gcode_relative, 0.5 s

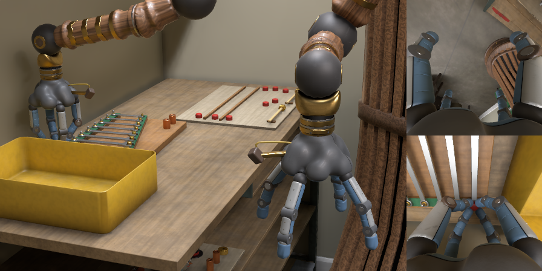R 724 -504 62, 0 0 -100, 100 1 0, 15, tips 0 -17 179, 17 -1 178, 0 18 179, -17 -1 178. L 477 328 105, -1 0 -100, 44 -90 0, 195, tips 0 110 179, 110 0 179, 0 -110 179, -110 0 179. Base. Camera 1157 1236 653, -43 -85 -32, -89 46 -2

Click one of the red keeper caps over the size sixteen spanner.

T1 G91 G1 X-1.0 Y-0.1 Z2.9 A0.0 B0.0 C0.0 S18.1
T1 M100 (thumb) 0.0 -17.0 9.4
T1 M100 (index) 22.3 -0.2 12.9
T1 M100 (middle) -0.1 25.0 14.9
T1 M100 (ring) -23.0 -0.3 13.2
T2 G91 G1 X-0.3 Y0.1 Z0.1
